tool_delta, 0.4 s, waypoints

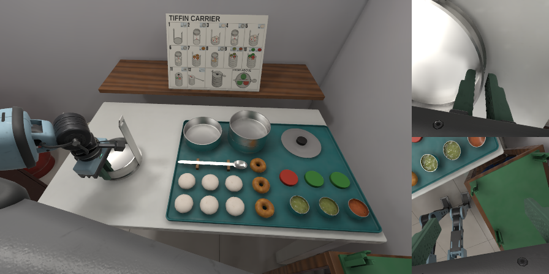R 401 256 85, 1 100 0, 96 -1 -27, 110. L -323 535 298, 0 100 0, -5 0 -100, 15. Base. Head 16 49. Camera 573, 0 76 65, 100 0 0

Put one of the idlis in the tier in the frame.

R500500500 L500500494500500500509 E500500
